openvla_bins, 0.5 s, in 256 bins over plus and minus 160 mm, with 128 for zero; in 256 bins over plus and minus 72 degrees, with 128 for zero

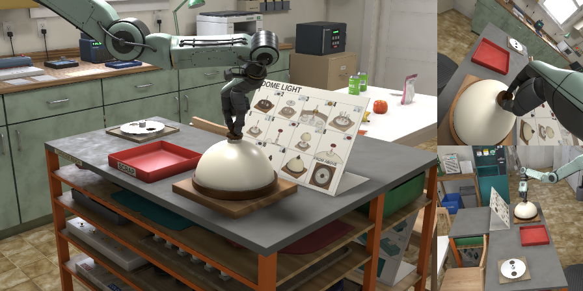R 45 -53 1452, 1 95 32, -44 -28 85, 10, tips 21 35 148, 21 75 149, 8 54 76, -13 52 68. Base. Camera 606, -1 -95 -31

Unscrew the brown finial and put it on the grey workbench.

129 128 127 128 127 128 34 128 123 128 127 133 128 128 128 128 128 128 128 128 128 128
